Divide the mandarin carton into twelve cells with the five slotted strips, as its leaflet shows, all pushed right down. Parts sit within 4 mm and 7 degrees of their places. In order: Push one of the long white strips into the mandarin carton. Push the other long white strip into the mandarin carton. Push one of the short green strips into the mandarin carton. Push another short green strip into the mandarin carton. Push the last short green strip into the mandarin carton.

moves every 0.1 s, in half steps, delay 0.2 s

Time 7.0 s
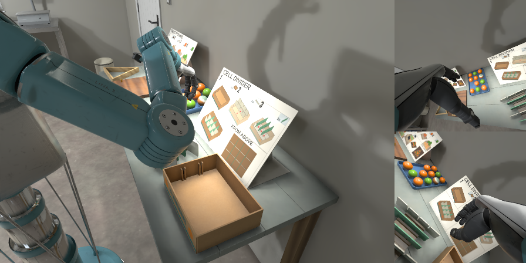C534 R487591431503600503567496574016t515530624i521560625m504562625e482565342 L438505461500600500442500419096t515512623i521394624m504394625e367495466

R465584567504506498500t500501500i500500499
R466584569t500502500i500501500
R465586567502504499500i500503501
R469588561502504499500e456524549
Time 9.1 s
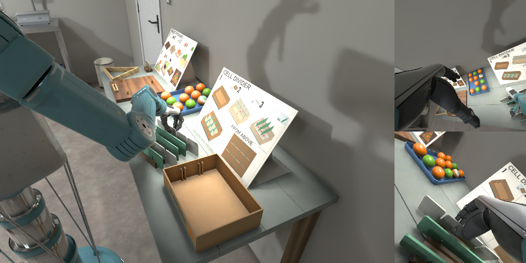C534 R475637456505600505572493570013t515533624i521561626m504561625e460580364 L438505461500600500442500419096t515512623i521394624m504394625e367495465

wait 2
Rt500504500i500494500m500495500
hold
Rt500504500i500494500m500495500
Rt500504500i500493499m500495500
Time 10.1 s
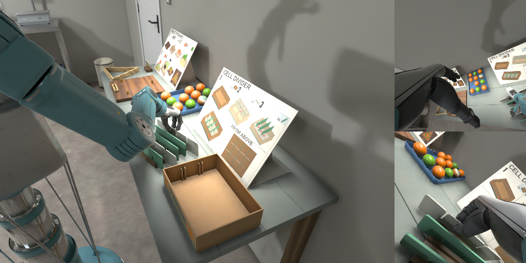C534 R475638456505600505572493570000t515537625i521553626m504553626e460580364 L438505461500600500442500419096t515512623i521394624m504394625e367495466

R504460494t501509496i499495498m500499498
R507440486
R516428471500502500500i500494498m500497499e536484472
R527426452
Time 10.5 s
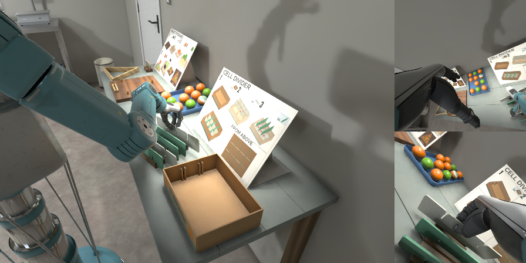C534 R475630455505600505571493570000t515539624i521553625m504554625e463579362 L438505461500600500442500419096t515512623i521394624m504394625e367495466

R538438430500506500500
R544458414498510501500
R550478407498512501500
R551492405498514501500
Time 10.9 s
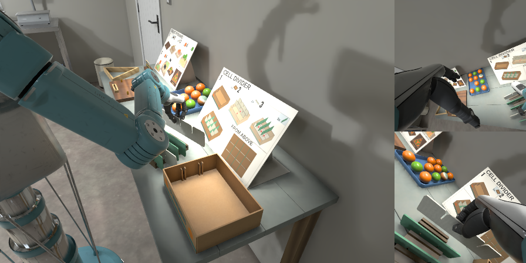C534 R482617442505600505574493566000t515539624i521552625m504553625e471576350 L438505461500600500442500419096t515512623i521394624m504394625e367495466

R551500405500516500500e524476414
R551502405500518500500e523470415
R553502404498518501500e519464416
R550504403498516501500e515460418
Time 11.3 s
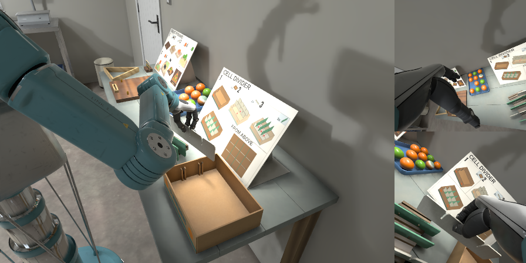C534 R493616422506600505581493558000t515539624i521552625m504553625e476571332 L438505461500600500442500419096t515512623i521394624m504394625e367495466

R551502405500516500500e514454420
R551504405500516500500e513446423
R550502407498516501500e512438430
R548502408497514499500e512430436
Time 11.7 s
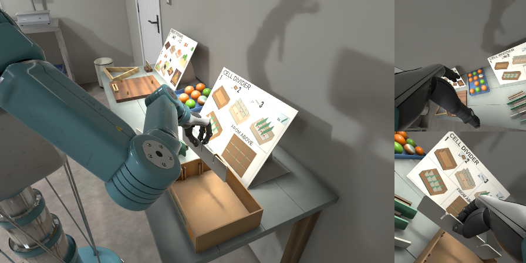C534 R504617402506600504588493548000t515539624i521552625m504553625e479562314 L438505461500600500442500419096t515512623i521394624m504394625e367495466

R541502422497510499500
R529502445
R517500469500502500500
R507500486
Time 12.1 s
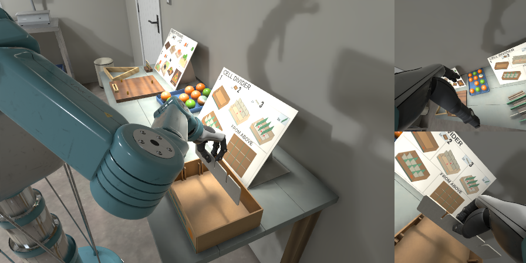C534 R512617385506600503591493541000t515539624i521552625m504553625e481548304 L438505461500600500442500419096t515512623i521394624m504394625e367495466

R503500497
hold
hold
R500516500504504498500
R502530499505506496500
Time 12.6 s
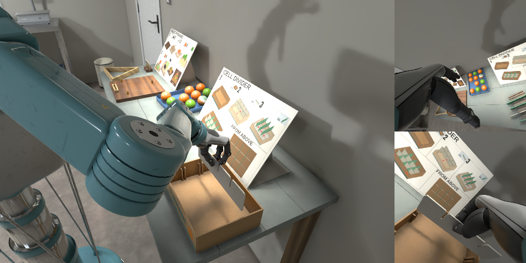C534 R513617384506600503591493541000t515539624i521552625m504553625e482546303 L438505461500600500442500419096t515512623i521394624m504394625e367495466

R500536500
R500534500
R500532500502500499500
R500528500
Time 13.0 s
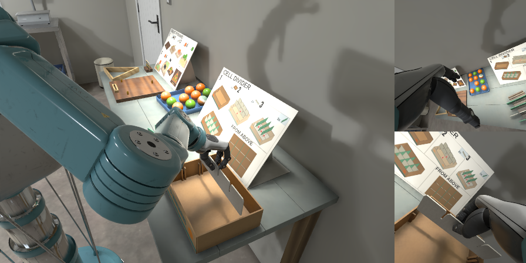C534 R513623384508600505592491539000t515539624i521552625m504553625e479552303 L438505461500600500442500419096t515512623i521394624m504394625e367495466

R500516500
hold
hold
R500516500
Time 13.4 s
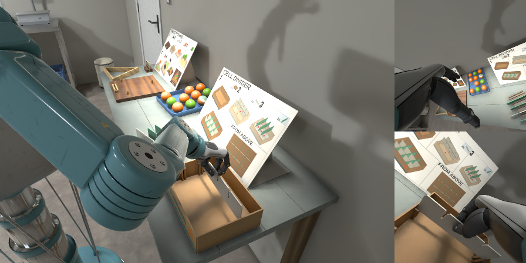C534 R513627384508599505592490539000t515539624i521552625m504553625e478555303 L438505461500600500442500419096t515512623i521394624m504394625e367495466

R502532499
R500544500498500501500
R500544500
R500538500
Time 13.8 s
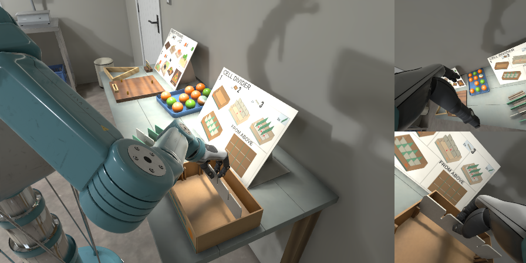C534 R513632384508600505592490538000t515539624i521552625m504553625e476559305 L438505461500600500442500419096t515512623i521394624m504394625e367495466

R500528500
R500516500
hold
hold
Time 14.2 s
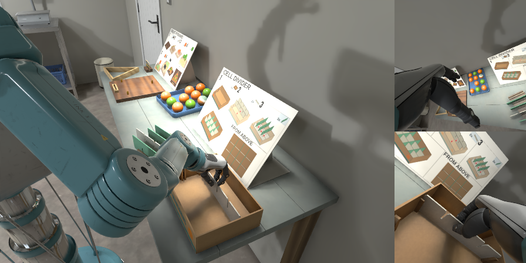C534 R513639384508600504592491539000t515539624i521552625m504553625e474563306 L438505461500600500442500419096t515512623i521394624m504394625e367495466

Rt501506498i499495498m500498499
Rt500502500i500498500m500499500
Rt500499500i500501500m500501500
Rt500499500i500502500m500502500
Rt500498500i500502500m500502500
Rt500498500i500503500m500503500
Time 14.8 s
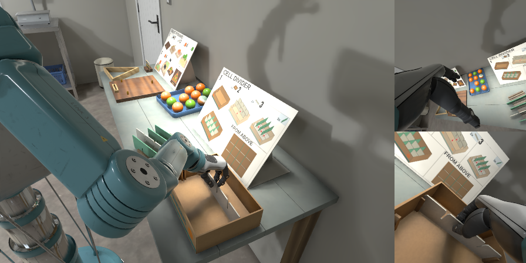C534 R513639384508600505592491539002t515537624i521553625m504554625e474563306 L438505461500600500442500419096t515512623i521394624m504394625e367495466

Rt500496500i500504500m500504500
Ri500506500m500505500
hold
hold
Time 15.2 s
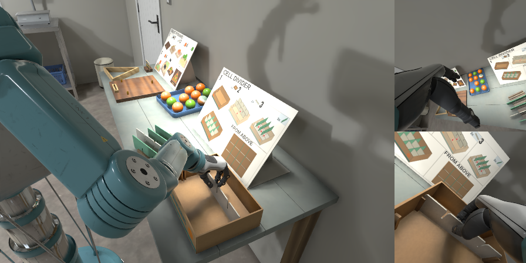C534 R513639384508600505592491539009t515534624i521558625m504559625e474563306 L438505461500600500442500419096t515512623i521394624m504394625e367495466

R501498502
R501486502
R497468503
R484446513500498500500
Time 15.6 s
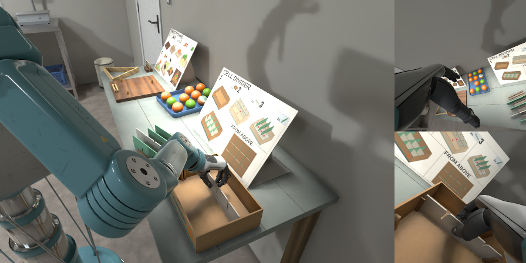C534 R513638384508600505592491539012t515533624i521561626m504561625e474562306 L438505461500600500442500419096t515512623i521394624m504394625e367495466

R470430526498494501500e520470500
R448434548498490501500e514490513
R431450564498488501500
R418470574499486503500
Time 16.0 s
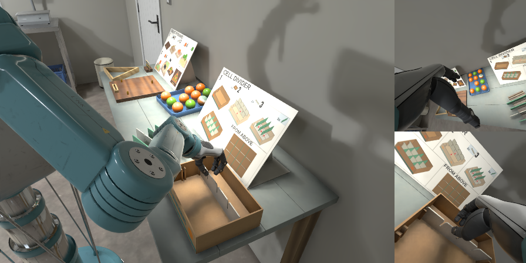C534 R507625389508600504590491542013t515533624i521561626m504561625e478558306 L438504461500600500442500419096t515512623i521394624m504394625e367495466

R415484577499484503500
R415494577500482500500
R415498577500482500500
R413500578500484500500e476550573
